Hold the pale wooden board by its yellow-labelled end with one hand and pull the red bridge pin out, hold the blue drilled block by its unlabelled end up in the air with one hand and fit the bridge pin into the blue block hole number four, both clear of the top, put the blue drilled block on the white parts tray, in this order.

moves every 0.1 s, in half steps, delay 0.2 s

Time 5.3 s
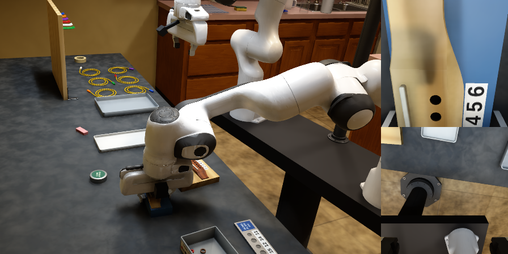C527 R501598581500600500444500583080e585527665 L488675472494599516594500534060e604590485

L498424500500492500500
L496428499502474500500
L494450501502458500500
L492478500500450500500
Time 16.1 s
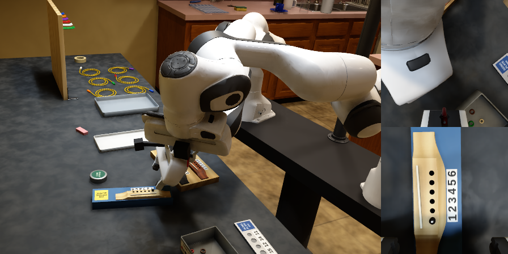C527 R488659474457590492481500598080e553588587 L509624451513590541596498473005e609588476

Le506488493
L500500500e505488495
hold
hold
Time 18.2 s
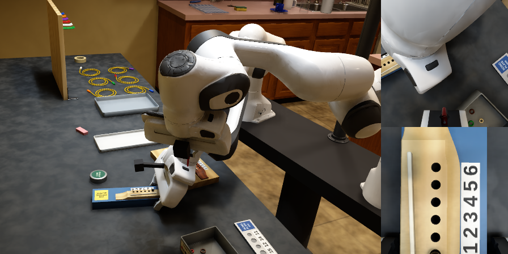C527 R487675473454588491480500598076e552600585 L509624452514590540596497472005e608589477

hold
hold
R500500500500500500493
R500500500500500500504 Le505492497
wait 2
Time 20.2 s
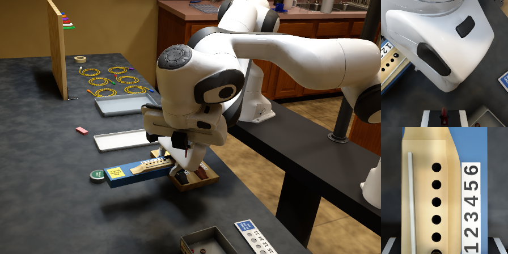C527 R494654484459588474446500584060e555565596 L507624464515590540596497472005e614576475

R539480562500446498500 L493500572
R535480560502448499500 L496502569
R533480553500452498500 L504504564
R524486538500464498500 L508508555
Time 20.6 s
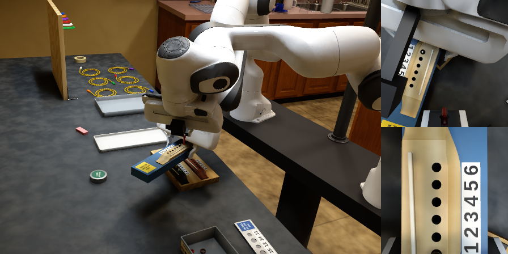C527 R502651496472588461419500558060e551551610 L506624478514591540596497472005e616569478

R515492526500478498500 L508508547
R507496512500490498500 L507508532
L506506520
L504502507
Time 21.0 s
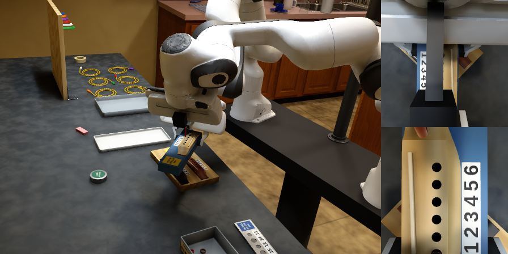C527 R509647507486588455404499528060e546545621 L507626493514591540596497472005e618564481

L501500502
hold
hold
L501504504
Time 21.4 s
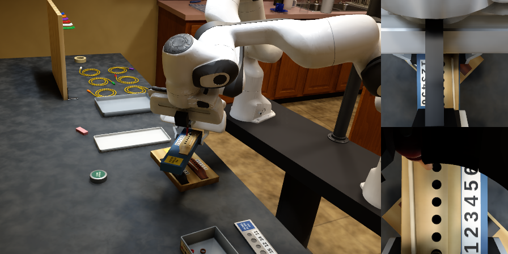C527 R510647507487588455404500527060e545545622 L508626496514590540596497472005e619562481

L502508509502500500500
L503514513504500501500
R500500500498500501500 L503518515504500501500
L503518515504500501500
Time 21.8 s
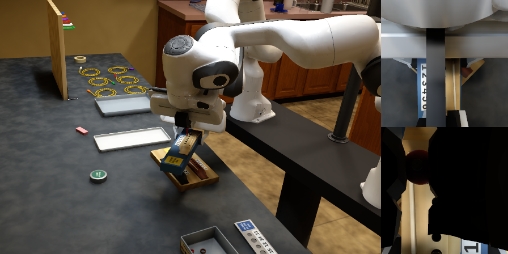C527 R510647507487588455404500527060e545545622 L508628497514590541596498472005e619562481

L502512511
hold
R500498502 L500500502
hold
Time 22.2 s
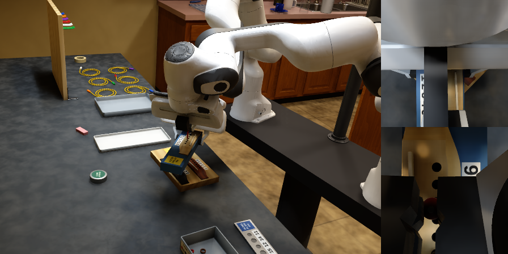C527 R510647507487588455404500527060e545545621 L509631500514589543596499472005e619562480

R500498500
hold
L502502500
L502506500
L502508500
L500510500
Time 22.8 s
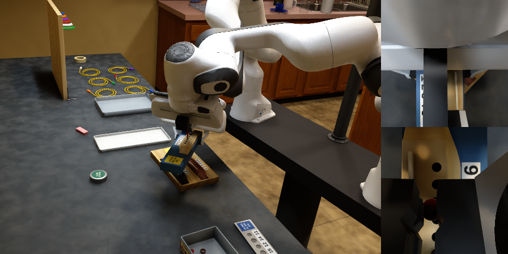C527 R510647507487588455404500527060e545545621 L509631500514589543596499472005e620562480

L500510500
L500508502
L500506502
R500498500498500500500 L500506500
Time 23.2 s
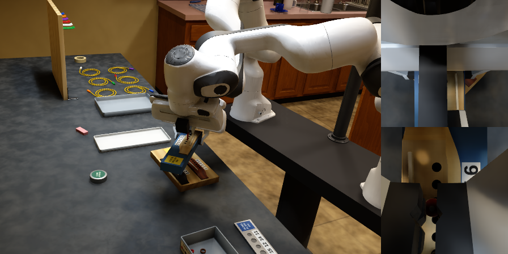C527 R510647507487588455404500527060e545545621 L509633500514589543596499472005e619562480

R500498498489500504500
R500496498478500507500
R500496498472500508500
R499496498472498508500
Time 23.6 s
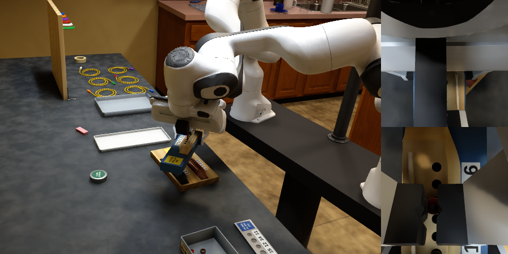C527 R510647507486587452404500527060e545545621 L509634500514589543596499472005e619563480

R499496498472498508500 L500502500
R500494498473500508500
R500494498472500508500
R500494498474500506500
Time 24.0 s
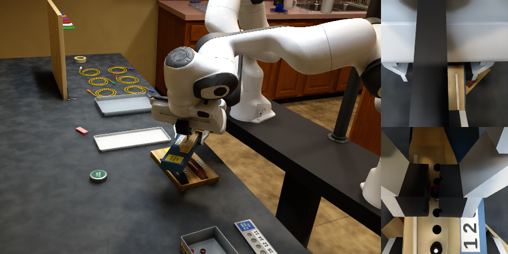C527 R509646507482574436404499527060e546547618 L509634500514589543596499472005e619563480

R498498501483500504500
R500496500
hold
hold
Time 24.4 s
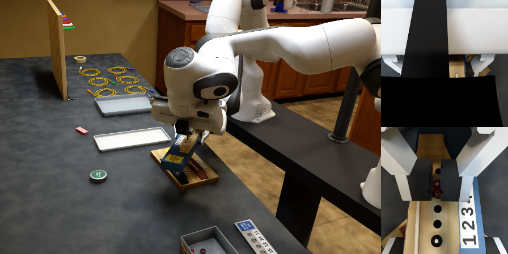C527 R509646507479562424404500527060e547550614 L509634500514589543596499472005e619563480

R500496502502500499490 L502504499500514500500
R501494504506500499500 L502506499500530500500
L502512499500536500500
L504514499500532500500
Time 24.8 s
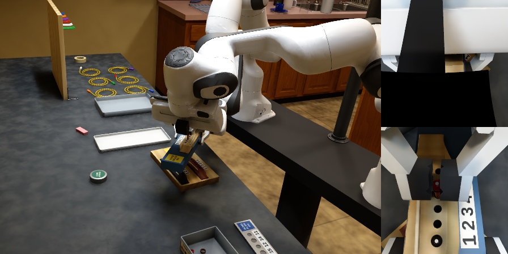C527 R509646506479562424404500527060e547549614 L509634500514589543596499471005e619563480

L500514498500506500500
R498496500498500500500 L500512500498478500500
L500510500498466500500
L500510500500464498500
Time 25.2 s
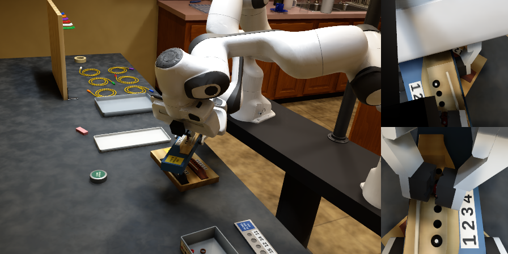C527 R510646507479565427404499527060e548549615 L509636500523589539587500450005e616568481

L500510500500464498500
R500492500 L500512500500464500500
L502512500500464500500
L502512500500466498500
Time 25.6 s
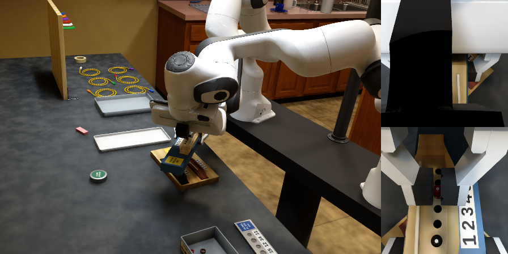C527 R509646507480566427404500527060e547549615 L509637500511589544597499477005e620562480

L500510500500478498500
hold
hold
hold
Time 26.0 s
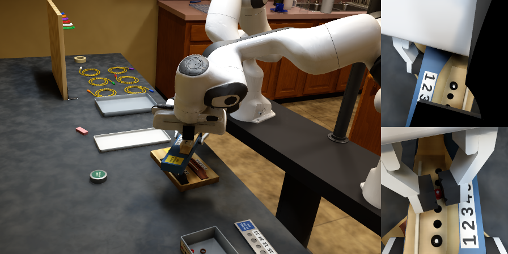C527 R509646507480565427404500526060e547549615 L508638500501589545600499500005e623558480

R500498502
R500500502498500501500 L502508500500500500513
hold
hold
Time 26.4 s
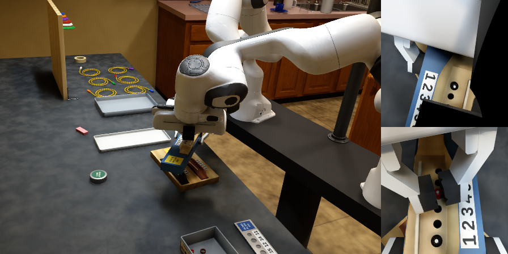C527 R509646507479565427404499527060e547549615 L508638500501589545600499500005e623558480

R500498502 L502506500
hold
hold
R498498501 L502504500
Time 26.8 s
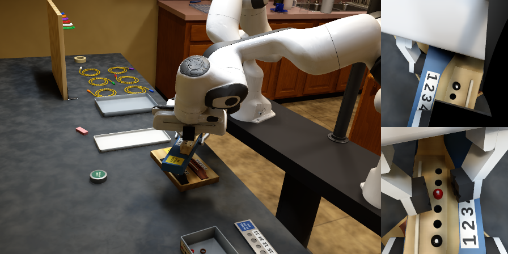C527 R510646507479565427403499526060e547549615 L508638500500589545600500500018e623558480

L501496496
L502482492
L502462482
R499502504 L506446473
R493502511502504500500 L524448456
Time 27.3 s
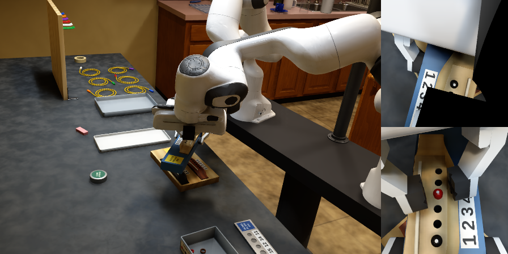C527 R509646507479564426404499527060e547549615 L508637499501589545600499500018e624558480

R484500523504510499500 L544458442500500500540
R470500542507518497500 L548466441500500500540
R455500563507526496500 L542472450500502498540
R444500575509530496500 L530480466500502498540
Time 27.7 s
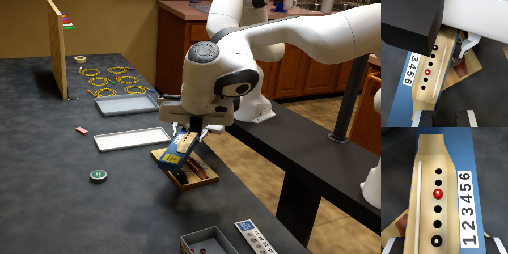C527 R508646510477566428405499530060e548547616 L514626490500589545600500500018e630552479

R440500581512534494500 L520488476500500500540
R440500583512536493500 L508496492500500500523
R439498584512536493500
R439500584510534492500 L500500500
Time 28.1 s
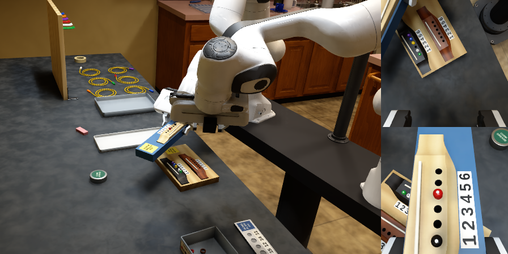C527 R496646525465571440414500550060e553542620 L521621482501589545600500500058e636548478

R439498584510534492500
R439500584510536492500
R443504579508536492500
R449522568508536492500
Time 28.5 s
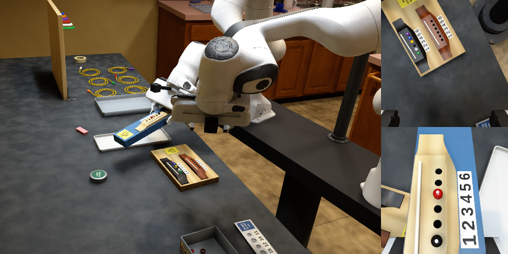C527 R483646544456578456430501571060e558538624 L521621481501589545600499500080e636548478

R461538553509536490500
R479540528506526493500
R493532511503514497500
R500518502502506500500
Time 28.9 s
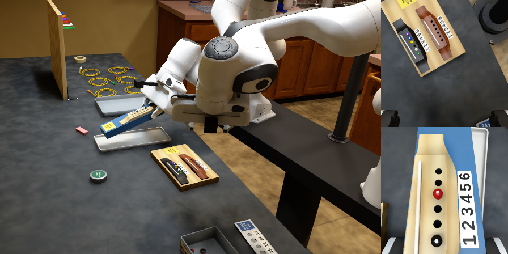C527 R472650559453584473452501588060e562539621 L521621481501589545600499500080e636548478

hold
hold
hold
R500514500500500500500
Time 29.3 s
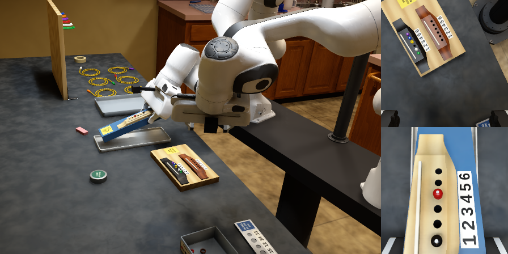C527 R472655560453585478458500591060e563542617 L521621481501589545600499500080e636548478

R500526500
R502530500502500499500
R504528501503500495500
R510534502505500487500
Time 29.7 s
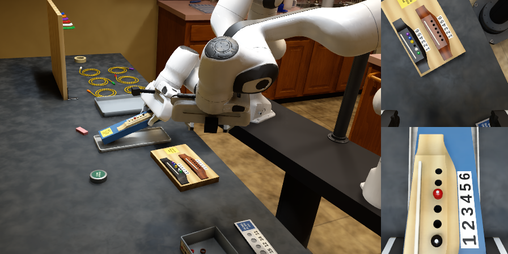C527 R471658560453585478458500591060e561543615 L521621481501589545600499500080e636548478

R515548508511500478500
R515550508512500474500
R511544505512500474500
R507536506511500478500
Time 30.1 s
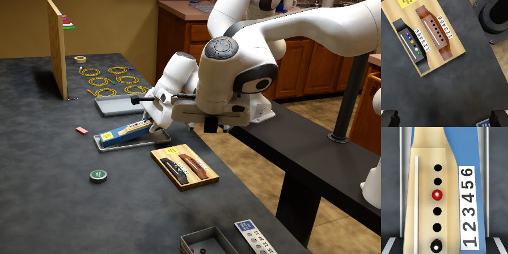C527 R473666561460590482458500591059e558545613 L521621481501589545600499500080e636548478

R505524503508500485500 L500500500
R503512503504500491500
R502504500501500494500
hold
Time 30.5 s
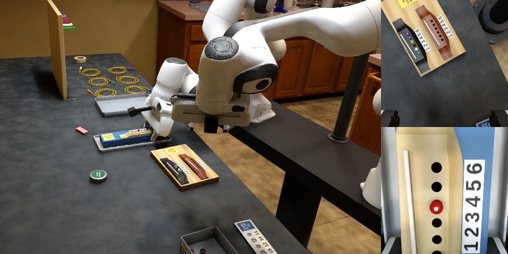C527 R475673562472595488458499591060e554548612 L521621481501589545600499500080e636548478

hold
R500500500500500500500
hold
hold
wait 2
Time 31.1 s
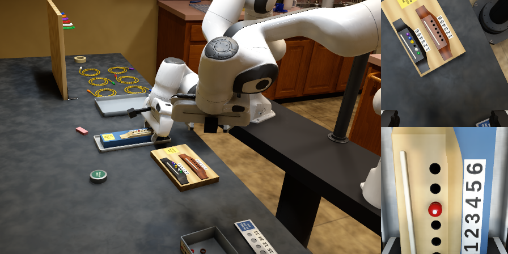C527 R475673562474596489458499591060e554548613 L521621481501589545600499500080e636548478

hold
hold
hold
R500498500500500500510
R500500500500500500504
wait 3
R500494500
R500484500500500498500
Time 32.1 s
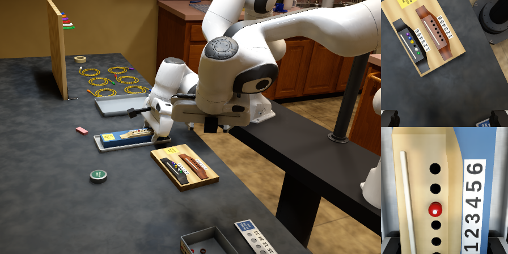C527 R475673562474596489458499591064e554548613 L521621481501589545600499500080e636548478

R502464500
R503442503500500500516
R508422510
R517414516
